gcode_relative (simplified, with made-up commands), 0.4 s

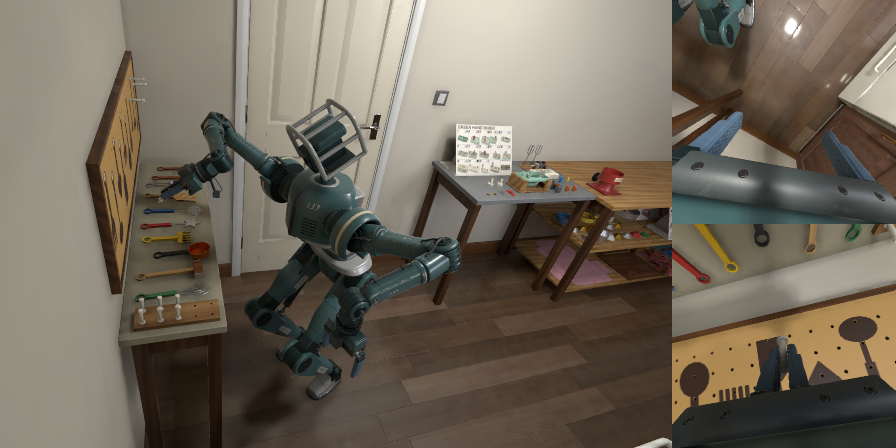R 501 -224 255, 77 -32 -55, 38 92 0, 11. L 317 471 57, 0 0 -100, 0 100 0, 110. Base. Camera 907 923 961, -61 -58 -54, -75 64 15

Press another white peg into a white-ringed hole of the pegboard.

T1 G91 G1 X-26.5 Y-91.0 Z55.3 A-4.7 B-12.2 C0.6 S0.2
